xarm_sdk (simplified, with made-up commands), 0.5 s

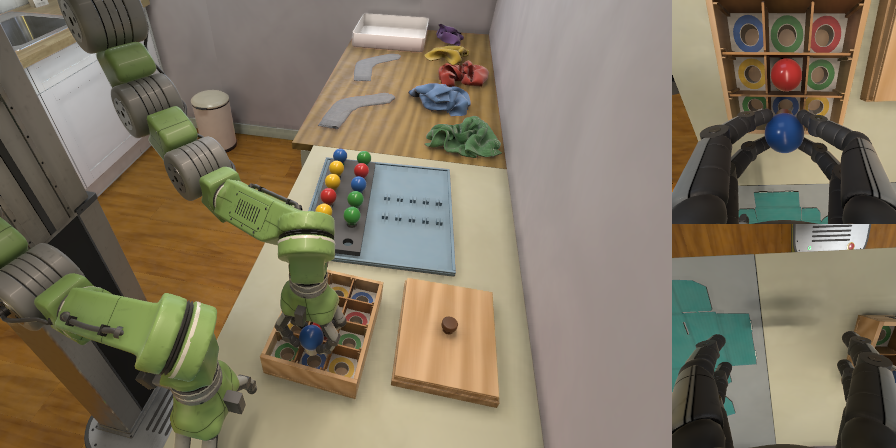R 459 -295 147, 0 0 -100, 0 100 0, 126, tips 18 -74 147, 18 74 147, -18 74 147, -18 -74 147. L 538 -93 120, -1 1 -100, 100 -6 -1, 25, tips 18 21 145, 18 -20 145, -18 -22 146, -18 23 146. Base. Camera 679 -495 784, -17 72 -67, 97 23 0
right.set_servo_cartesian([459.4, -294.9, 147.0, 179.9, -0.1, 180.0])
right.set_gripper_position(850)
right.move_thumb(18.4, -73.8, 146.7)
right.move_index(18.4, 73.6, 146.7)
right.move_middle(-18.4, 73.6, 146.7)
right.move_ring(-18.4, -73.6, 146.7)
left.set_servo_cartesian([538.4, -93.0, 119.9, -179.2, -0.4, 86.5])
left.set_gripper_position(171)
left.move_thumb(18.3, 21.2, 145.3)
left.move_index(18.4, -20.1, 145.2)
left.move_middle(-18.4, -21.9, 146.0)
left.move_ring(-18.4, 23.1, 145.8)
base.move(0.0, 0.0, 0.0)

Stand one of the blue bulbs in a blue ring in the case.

right.set_servo_cartesian([459.4, -294.4, 147.2, 180.0, 0.0, 180.0])
left.set_servo_cartesian([539.4, -93.1, 117.1, -179.6, 0.1, 86.5])
left.set_gripper_position(75)
left.move_thumb(18.2, 18.2, 144.3)
left.move_index(18.4, -16.1, 144.2)
left.move_middle(-18.4, -14.9, 144.0)
left.move_ring(-18.4, 16.1, 143.8)
